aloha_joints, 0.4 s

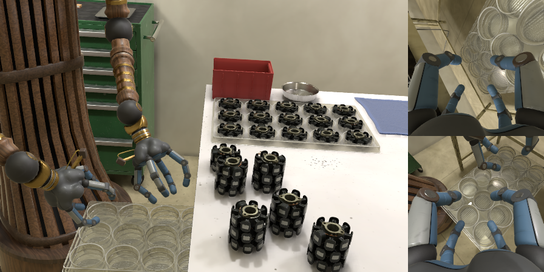R joints 66 36 -111 66 95 -51 37, 531 -133 684, -1 71 -71, 71 -49 -50, 96, tips 0 -58 179, 58 0 179, 0 57 179, -57 0 179. L joints -57 -6 27 78 -34 -38 98, 628 75 686, 71 2 -71, -48 -72 -50, 95, tips 0 57 179, 57 0 178, 0 -57 178, -57 0 178. Torso joints 520. Camera 1569 -693 1527, -64 62 -47, 68 73 5
[-0.996, -0.098, 0.471, 1.356, -0.592, -0.657, 1.715, 0.49, 0.000, 0.057, 0.179, 0.057, 0.000, 0.178, 0.000, -0.057, 0.178, -0.057, 0.000, 0.178, 1.152, 0.631, -1.941, 1.156, 1.662, -0.895, 0.639, 0.49, 0.000, -0.058, 0.179, 0.058, 0.000, 0.179, 0.000, 0.057, 0.179, -0.057, 0.000, 0.179, 0.520]

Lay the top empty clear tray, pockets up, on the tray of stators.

[-0.996, -0.104, 0.467, 1.378, -0.578, -0.671, 1.703, 0.49, 0.000, 0.057, 0.178, 0.057, 0.000, 0.178, 0.000, -0.057, 0.178, -0.057, 0.000, 0.178, 1.162, 0.641, -1.953, 1.180, 1.660, -0.893, 0.657, 0.49, 0.000, -0.059, 0.178, 0.058, 0.000, 0.178, 0.000, 0.058, 0.178, -0.058, 0.000, 0.178, 0.477]
